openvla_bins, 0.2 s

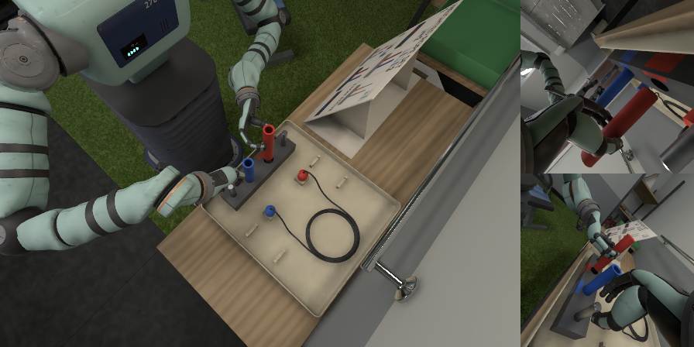R -78 29 653, 5 33 94, 85 -52 13, 25, tips 13 20 105, 20 58 105, 5 59 105. L 18 -83 674, 74 63 -25, 67 -69 26, 23, tips 13 -22 105, 20 -57 105, 5 -57 105. Base. Camera 1469, -1 -36 -93

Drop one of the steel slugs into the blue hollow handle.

128 131 136 128 128 128 74 128 130 128 128 127 128 128 127 128 129 130 131 130 127 129 26 128 128 128 128 128 128 128 128 128 128 128 128
